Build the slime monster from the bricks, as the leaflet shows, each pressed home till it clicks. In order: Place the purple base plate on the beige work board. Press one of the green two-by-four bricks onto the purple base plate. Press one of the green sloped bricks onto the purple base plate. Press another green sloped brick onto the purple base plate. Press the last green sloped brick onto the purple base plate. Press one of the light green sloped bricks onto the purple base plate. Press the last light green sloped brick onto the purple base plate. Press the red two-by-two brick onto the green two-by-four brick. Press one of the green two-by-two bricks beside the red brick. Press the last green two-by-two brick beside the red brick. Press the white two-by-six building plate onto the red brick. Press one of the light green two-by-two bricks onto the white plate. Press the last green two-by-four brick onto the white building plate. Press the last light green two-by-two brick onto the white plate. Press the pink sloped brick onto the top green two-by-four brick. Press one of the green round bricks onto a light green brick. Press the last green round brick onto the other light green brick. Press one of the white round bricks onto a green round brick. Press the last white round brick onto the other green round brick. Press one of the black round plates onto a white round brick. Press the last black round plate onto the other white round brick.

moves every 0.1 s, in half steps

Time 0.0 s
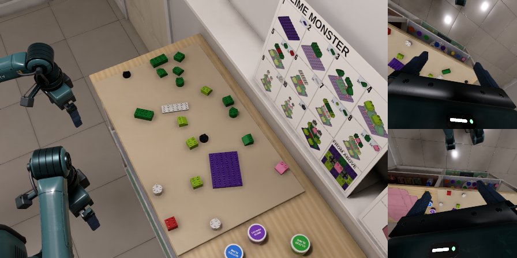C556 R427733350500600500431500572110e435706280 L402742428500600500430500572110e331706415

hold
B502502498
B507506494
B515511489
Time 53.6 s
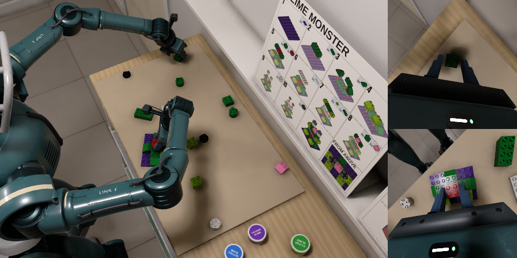C556 R459801436458591502505500600030e475731362 L476806543524591535582500443045e393732512

R494508499 L500516500
R504506501 L500508500500500500474
R502502502 L502504500
R496504501e499492504
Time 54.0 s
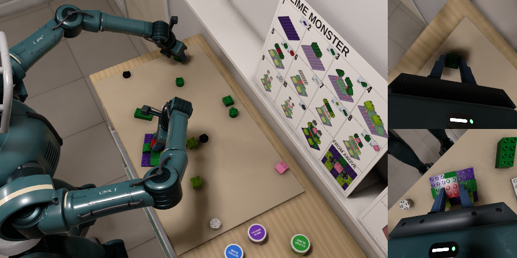C556 R459802436458591502505500600030e475731362 L476808543524591535582500443032e393733512

R496514499498500498500
R499524496
R499524496
R499524496
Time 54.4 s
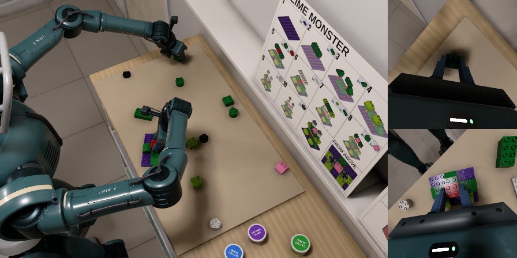C556 R459802436458591502505500600030e475731363 L476808543524591535582500443031e393733512

R498516498
R500508498
R500506500500500500500
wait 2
R500500500
hold
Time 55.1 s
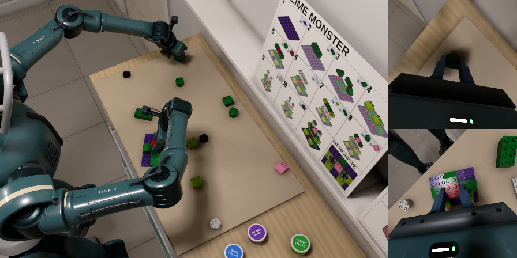C556 R459802436458591502505500600030e475731363 L476808543524591535582500443031e393733512

hold
hold
R502500500500500500514
hold
R500500500
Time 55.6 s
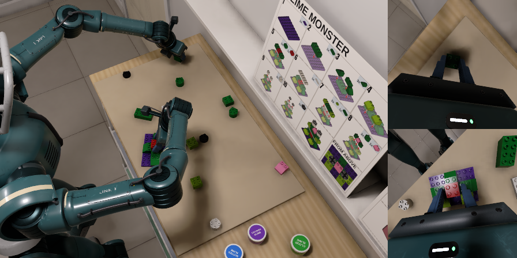C556 R459802436458591502505500600044e475731363 L476808543524591535582500443031e393733512

hold
R500498500 L500496500
R500492500 L500486500
R498482500 L500474500
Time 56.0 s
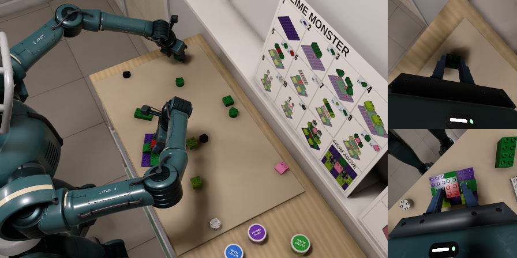C556 R459801436458591502505500600044e475730363 L476806543524591535582500443031e393733512

R498472498 L500462500
R503468495 L498460491500504500500
R514474485 L496470474500516500500
R530484470 L492478453500532500500
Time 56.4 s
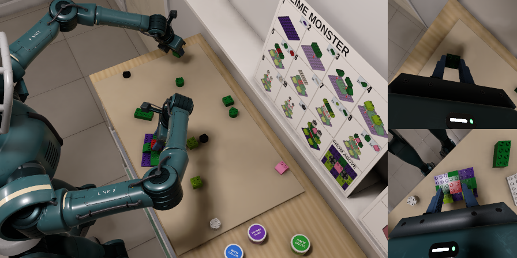C556 R461795433458591502505500600044e475727360 L476798539527591532577500436031e390728514

R549492448 L488484419500552500500
R563496432 L484488392500568500500
R571496424e503496443 L483488379500576500500
R574498421e500492447 L480490374500580500500
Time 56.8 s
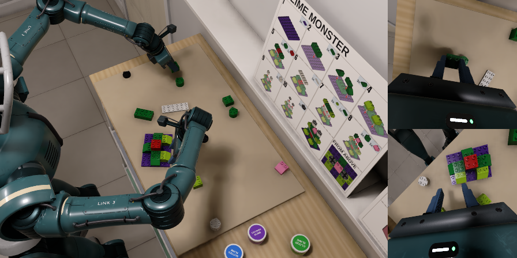C556 R475794418458591502505500600044e476727349 L472795515540590515534501406031e381724519

R576498421 L480490372498580500500
R571500424 L481490370498580502500e493496503
R565502431 L481492370500582502500e505494497
R555506441 L481492370500582500500
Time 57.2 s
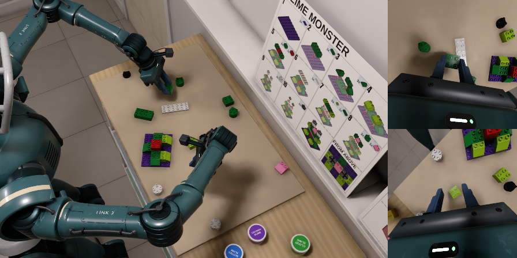C556 R491794402458591503505500600044e476727339 L468793486541591489473501404031e378723520

R536510461 L480492372498582500500
R521508478 L481492370498582502500
L481494370500582502500
R502502498 L480496372500582500500
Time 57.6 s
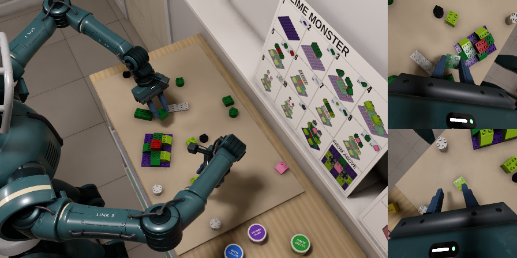C556 R495795398458591502505500600044e476728336 L464791457526591467422500438031e386726516

L480498372498582500500
L481502377498578500500e569516448
L483504387500572500500e569510440
L485504406500560500500
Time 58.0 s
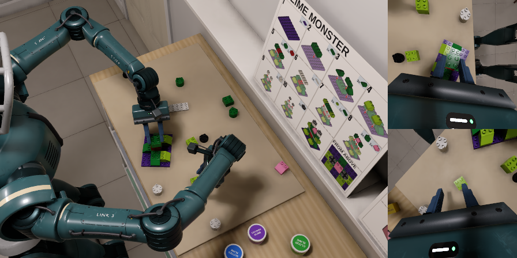C556 R495795398458591502505500600044e476728337 L460792431503591458400499491031e401729505

L490506438498540500500
L494514466498522500500
L497528487
L500532498
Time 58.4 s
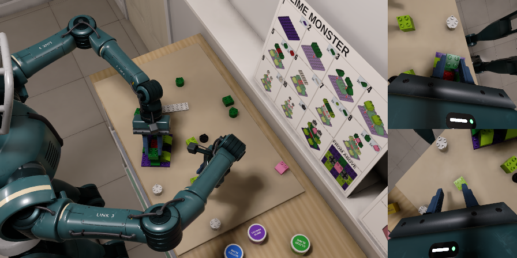C556 R495795398458591502505500600044e476729337 L459796424497590457400500505031e407733499

L502520500
hold
hold
L500504510
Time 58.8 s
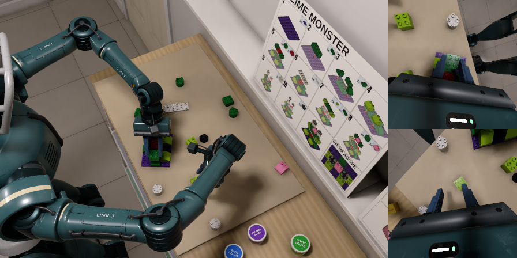C556 R495795398458591502505500600044e476729337 L459798424498590457400500505031e407734498

L502508519498498500500
L503512521
L502514519
L496510509
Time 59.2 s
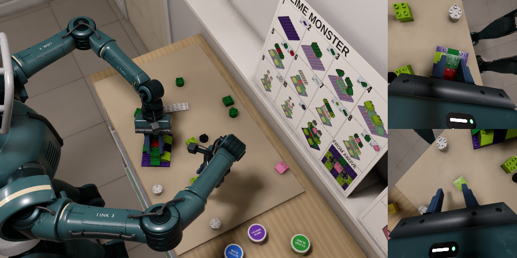C556 R495795398458591502505500600044e476729337 L459800429498590456400500504031e405736501

L491506502
L494512499502500500500
L498520498
L498522498
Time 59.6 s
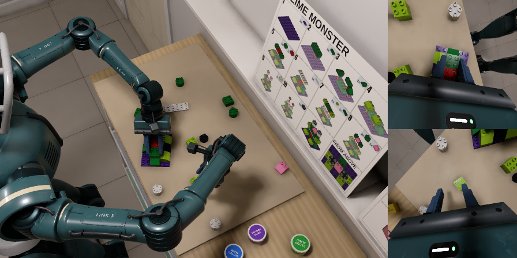C556 R495795398458591502505500600044e476729337 L459801429498590457400500504031e405736501

L498520500
L500510498
L500502498
L500500498
hold
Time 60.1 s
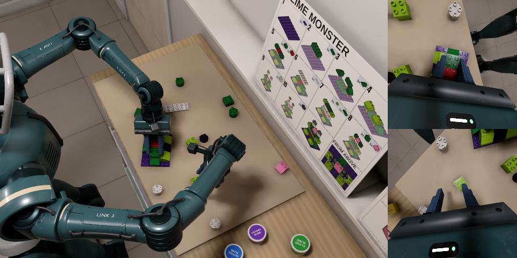C556 R495795398458591502505500600044e476729337 L459801429498590457400500504031e405736501

hold
hold
L500500498500500500514
hold
hold
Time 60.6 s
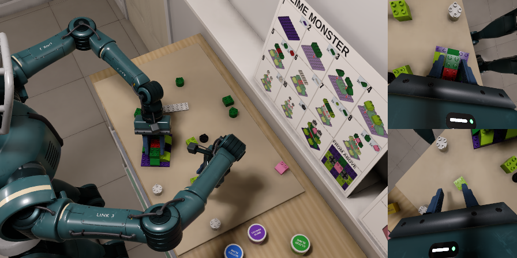C556 R495795398458591502505500600044e476729336 L459802428498590457400500504044e406736501

hold
L502498500
L502492500
L500484500
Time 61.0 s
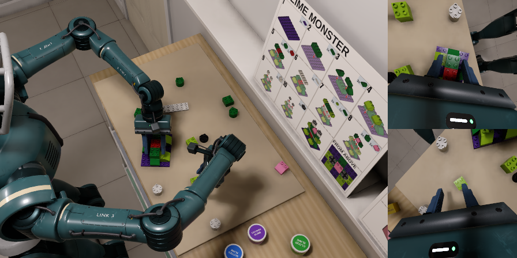C556 R495795398458591502505500600044e476729337 L459800428498590457400500504045e406736501

L498474500
L500470500
L500476500
L500484500
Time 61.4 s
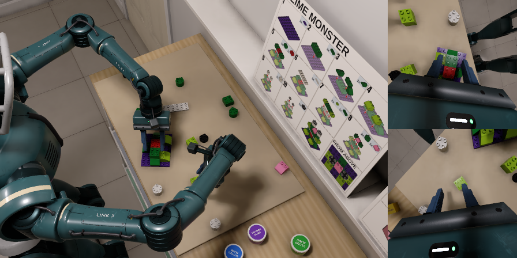C556 R495795398458591502505500600044e476729337 L459795428498590457400500504045e405733501

L500492500
hold
L500500500
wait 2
L500500500
Re500498500 Le497528503
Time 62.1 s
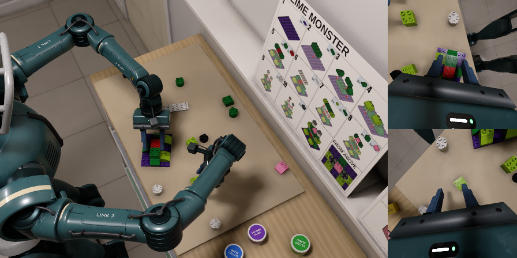C556 R495795398458591502505500600044e476729337 L459794428498590457400500504045e405733501

Le498550502
Le493554503
Le494552499
Le494540499
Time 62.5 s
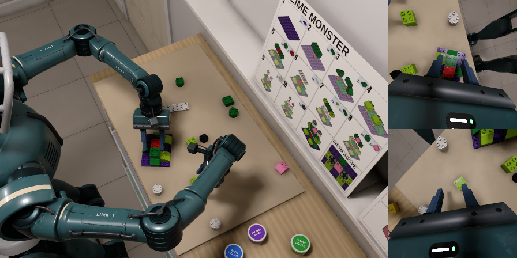C556 R495795398458591502505500600044e476728337 L459794428498590457400500504045e404744501

L500500500
hold
hold
hold
L514496511496488499500
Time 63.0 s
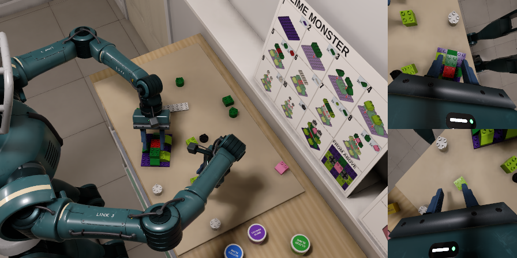C556 R495795398458591502505500600044e476728337 L459794428498590457400500504045e404746501

L531494528494474501500
L552498549490454500500
L572502564486434497500
L585506575485422494500
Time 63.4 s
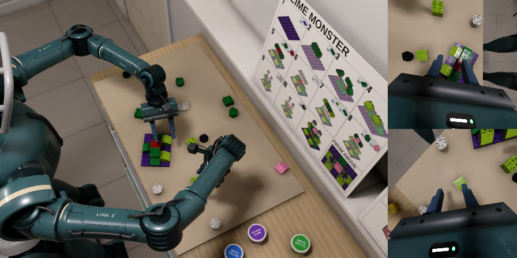C556 R495795398458591502505500600044e476728337 L470793438515587453405500470045e400747505

L590506580483418492500
L592506583486418489500
L592508583489416487500
L592510581489416485500
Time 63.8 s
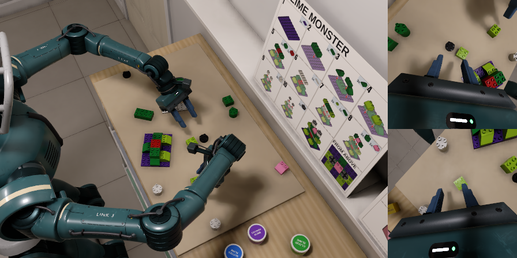C556 R495795398458591502505500600044e476728337 L490795457548580464441499419045e396749508

L590510580492416482500
L590510580496416483500
L590510580500418484500
L584510573502424482500
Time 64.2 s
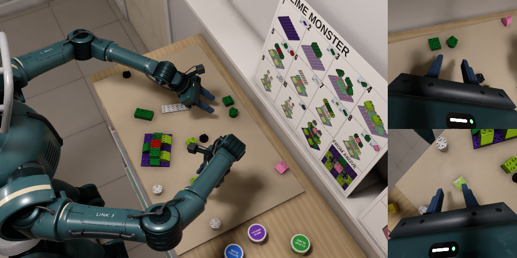C556 R495795398458591502505500600044e476728337 L510797476570571500500499400045e402752502

L572512562504434484500
L551514545503452488500
L531514526504470493500
L514510511503486497500
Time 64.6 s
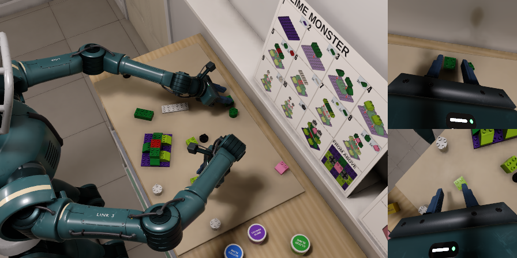C556 R495795398458591502505500600044e476728337 L522800486571565528537499407045e411755489

hold
L500500500500498500500
hold
L500502498
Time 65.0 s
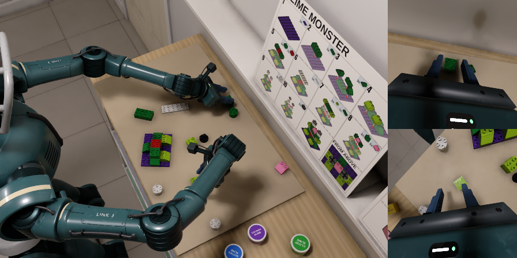C556 R495795398458591502505500600044e476728337 L522801487571564530539499408045e411755488

L500512500
L500522500502498500500
L500524500
L500522500
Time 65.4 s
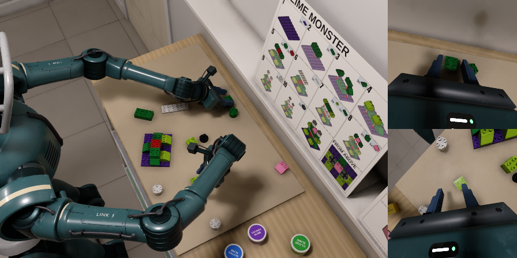C556 R495795398458591502505500600044e476728337 L522805487570564531540500408045e412757486

L500516500
L500510500500500500474
hold
hold
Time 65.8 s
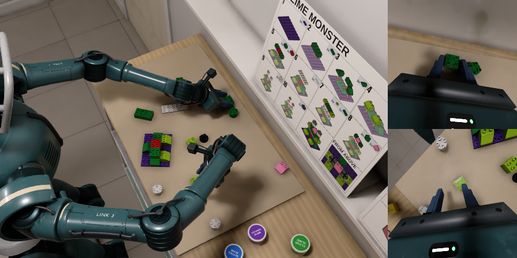C556 R495795398458591502505500600044e476728337 L522807487570564531540500408034e412758486

hold
hold
hold
L500498500
L500488500
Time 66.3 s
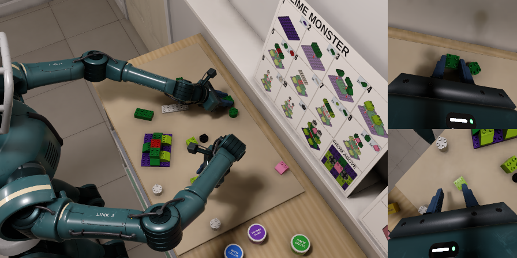C556 R495795398458591502505500600044e476728337 L522807486570564531540500408031e412758486

L500478500
L500466502
L498462500500502500500
L493470494500508500500
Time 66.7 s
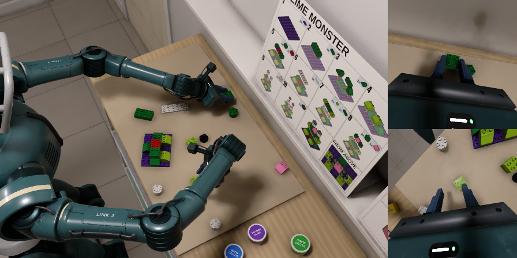C556 R495795398458591502505500600044e476728337 L522799486571564530539500408031e411755488

L484482490500516500500
L469490483500528500500
L457494474500540500500
L449496470498548502500
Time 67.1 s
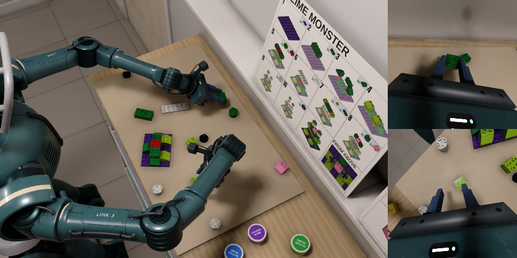C556 R495795398458591502505500600044e476728337 L514797482576564512515501401031e404754498

L446496467498552502500e450486558
L446496467500552500500e453478551
L446498467500552500500
L446498465500554500500
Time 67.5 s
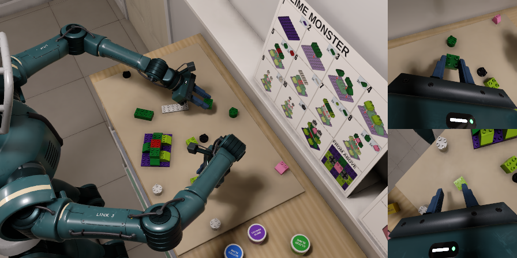C556 R495795398458591502505500600044e476728337 L502796474574564482477500403031e393751510

L445500465500554500500
L446498467500552500500
L446496467500552502500
L446498467498552502500
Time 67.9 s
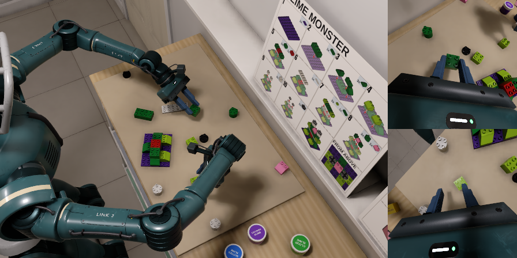C556 R495795398458591502505500600044e476728337 L490796467561565455441500419031e386750514

L446500467498552500500
L446498467500552498500
L446498465500554498500
L446498465500552500500
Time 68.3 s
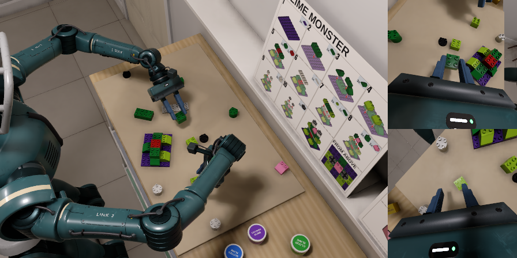C556 R495795398458591502505500600044e476728337 L478796459539564434414500449031e384755514

L446500467500552500500
L446502469500552500500
L446502467500550500500
L451502470500546500500
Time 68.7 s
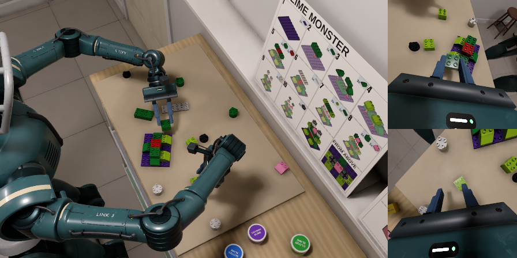C556 R495795398458591502505500600044e476728337 L466796452512564424401500485031e387757512

L458504476500540500500
L470506481500530500500
L482508488500518500500
L493506494500508502500
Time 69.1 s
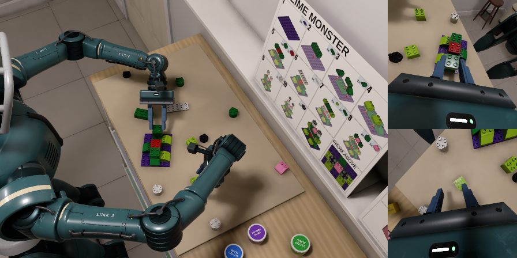C556 R495795398458591502505500600044e476728337 L460797448496564423400500505031e390758510

L498502500
hold
hold
L498508491
L494516482
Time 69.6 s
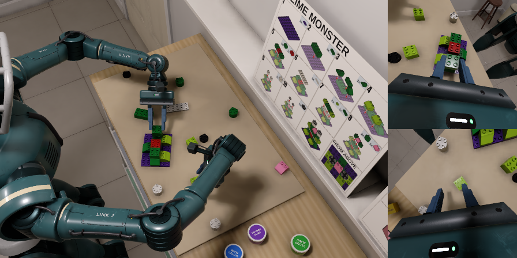C556 R495795398458591502505500600044e476728337 L460798448496564423400500505031e390758509

L493516478
L496514481502500502500
L504510491
L509510498
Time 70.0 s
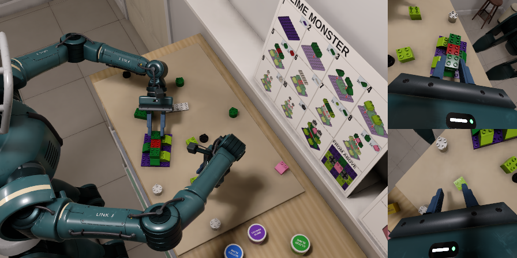C556 R495795398458591502505500600044e476728337 L459800444495564424400499505031e391759508

L504520501502500500500
L495524503
L495526503
L495526503505500503500
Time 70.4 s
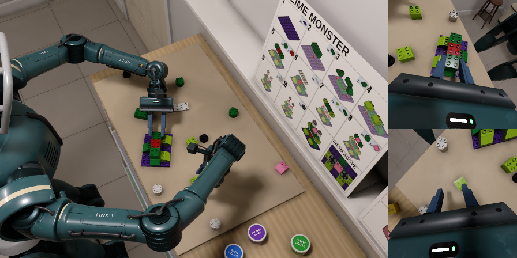C556 R495795398458591502505500600044e476728337 L460801444496564423400499505031e391760508

L496516501503500503500
L498506502502500502500
L498504502
hold
hold
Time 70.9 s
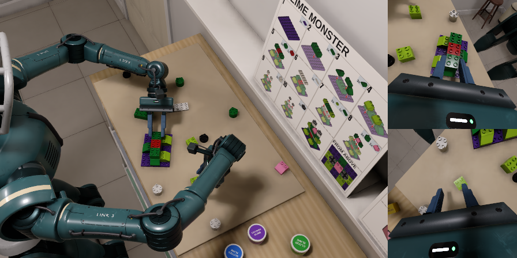C556 R495795398458591502505500600044e476728337 L460801444496564424400499505031e391760508

hold
L500500500500500500500
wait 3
L500500500500500500514
hold
hold
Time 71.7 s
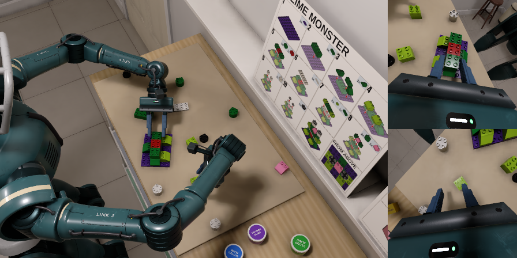C556 R495795398458591502505500600044e476728337 L460801444496564424400499505041e391760508

hold
hold
L500494502
L498486502
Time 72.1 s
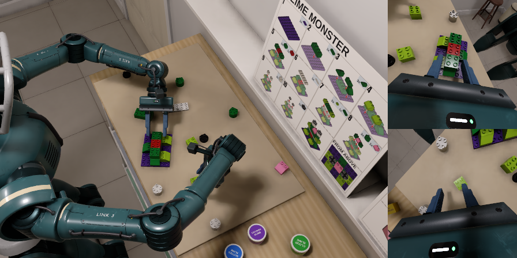C556 R495795398458591502505500600044e476728337 L459800445496564424400499505045e391760508

L498474502
L500466500
L500454500
L500444500
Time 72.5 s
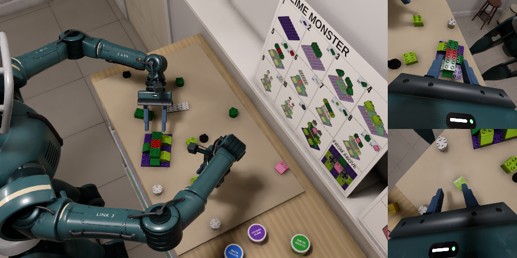C556 R495795398458591502505500600044e476728337 L459791445496565424400499505045e391757510

L500448500
L500460500
L500476500
hold
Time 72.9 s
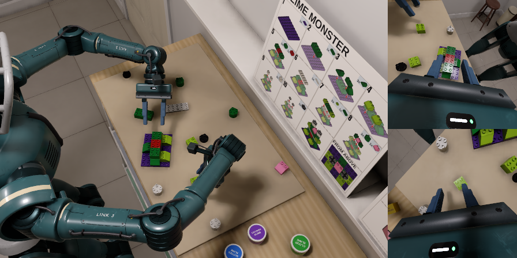C556 R495795398458591502505500600044e476728337 L459784445496565424400499505045e391753511

L500498500
hold
hold
B500498502
B499494507
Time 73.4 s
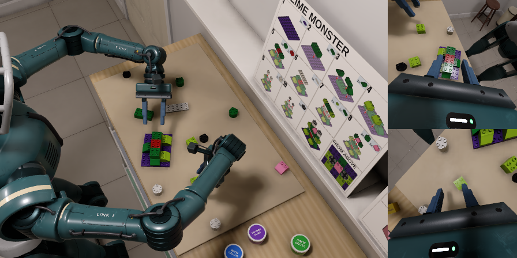C556 R495795398458591502505500600044e476728337 L459784445496564424400499504045e391753510

B498488513
B497483519
B497478524
B496474528
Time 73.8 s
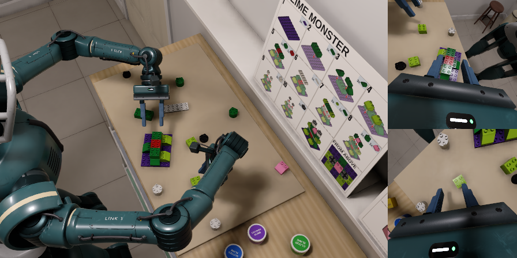C556 R497795398458591499498500600044e481728336 L458784443501564423400499498045e387753505

B496471532
B496468535
B496466537
B495464538
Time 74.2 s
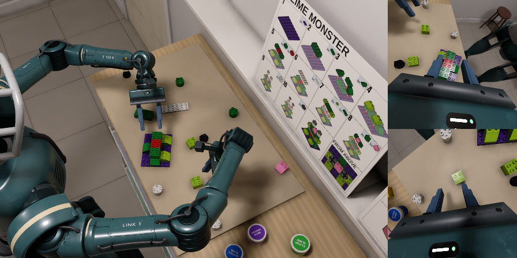C556 R501795399459591495487500599044e491728336 L458784439509564424401499487045e379753494

B495464539
B495465539
B496467537
L500500500500500502500 B496468534
